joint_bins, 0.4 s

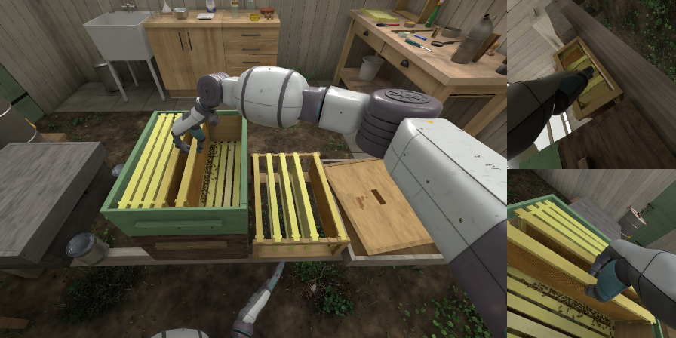R joints 104 12 -90 77 96 -53 -33, 740 219 917, 6 -1 -100, -2 100 -2, 19, tips 21 41 153, 29 80 154, 6 80 154. L joints 36 31 -92 95 -85 -69 25, 421 19 581, 94 33 -3, -33 94 7, 35, tips 72 -128 92, 37 -177 120, 6 -190 126. Torso joints 463. Base. Head 0 49. Camera 204 1 1420, 66 0 -75, 0 -100 0

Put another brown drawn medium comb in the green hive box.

128 128 126 129 124 131 129 8 128 128 128 128 128 128 128 128 128 128 128 128 128 128 128 128 74 128 128 128 128 128 128 128 128 128 128 128 128 128 128 128
